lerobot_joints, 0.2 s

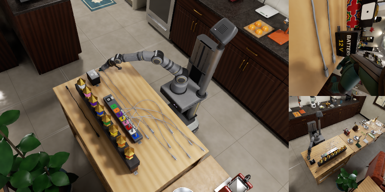R joints 43 46 -2 65 3 20 -63, 519 -473 37, -7 -67 -74, 99 1 -11, 14, tips 14 21 90, 14 58 92, 5 36 62. Torso joints 415. Base. Camera 1064 779 1444, -38 -46 -80, -82 58 5
{"j1.pos": 42.8, "j2.pos": 46.0, "j3.pos": -2.2, "j4.pos": 64.9, "j5.pos": 2.8, "j6.pos": 20.0, "j7.pos": -63.0, "grip.pos": 18, "thumb_x.pos": 13.9, "thumb_y.pos": 20.5, "thumb_z.pos": 90.2, "index_x.pos": 14.0, "index_y.pos": 58.2, "index_z.pos": 91.9, "middle_x.pos": 5.4, "middle_y.pos": 36.5, "middle_z.pos": 62.0, "t1.pos": 415.4, "forward.pos": 0.0, "left.pos": 0.0, "turn_left.pos": 0.0}

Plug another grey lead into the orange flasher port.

{"j1.pos": 44.2, "j2.pos": 47.3, "j3.pos": -0.9, "j4.pos": 64.5, "j5.pos": 3.0, "j6.pos": 19.0, "j7.pos": -64.5, "grip.pos": 12, "thumb_x.pos": 14.9, "thumb_y.pos": 24.5, "thumb_z.pos": 89.2, "index_x.pos": 15.0, "index_y.pos": 53.2, "index_z.pos": 89.9, "middle_x.pos": 5.4, "middle_y.pos": 37.3, "middle_z.pos": 61.5, "t1.pos": 415.4, "forward.pos": -0.1, "left.pos": 0.0, "turn_left.pos": 0.0}
